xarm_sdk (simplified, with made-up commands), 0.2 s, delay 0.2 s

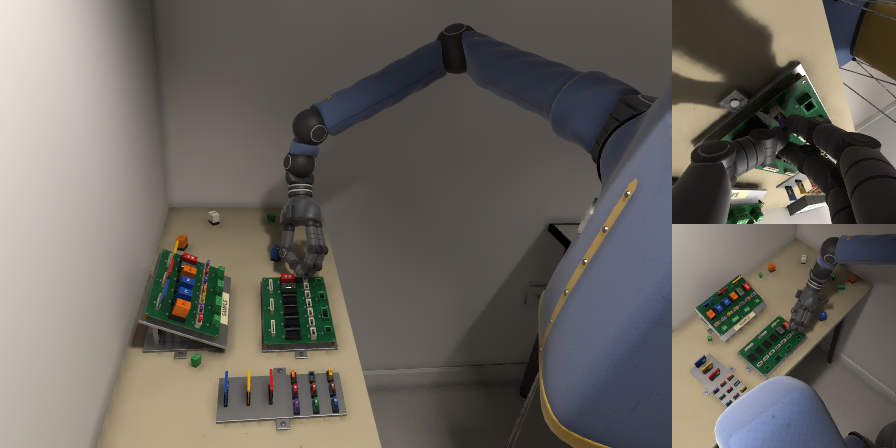R 682 -240 54, -28 54 -79, -91 11 40, 0, tips 0 -6 175, 15 10 177, -15 4 176. Base. Camera 312 746 748, 25 -84 -47, -94 -32 7
arm.set_servo_cartesian([682.2, -240.1, 53.6, 152.9, 27.3, -110.4])
arm.set_gripper_position(0)
arm.move_thumb(0.0, -5.7, 174.9)
arm.move_index(15.2, 10.2, 177.1)
arm.move_middle(-15.2, 3.7, 175.5)
base.move(0.0, 0.0, 0.0)

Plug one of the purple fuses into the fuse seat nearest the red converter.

arm.set_servo_cartesian([684.1, -240.1, 47.8, 151.2, 29.4, -111.3])
arm.set_gripper_position(1)
arm.move_thumb(0.0, 10.5, 166.6)
arm.move_index(15.2, -10.5, 167.5)
arm.move_middle(-15.2, -7.3, 170.0)
base.move(0.0, 0.1, 0.0)
